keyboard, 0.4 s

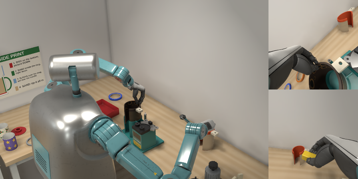R 277 930 1292, -12 76 64, 91 -17 37, 19, tips 15 28 124, 21 62 125, 4 62 125. L -26 962 1638, -5 100 -4, -80 -7 -59, 0, tips 16 -40 124, 24 -54 125, 6 -53 125. Base. Camera 1172, -2 47 88, 100 5 0

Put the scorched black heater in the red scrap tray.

R> x15 L> a1 r66 w2 thumb 0 1 1
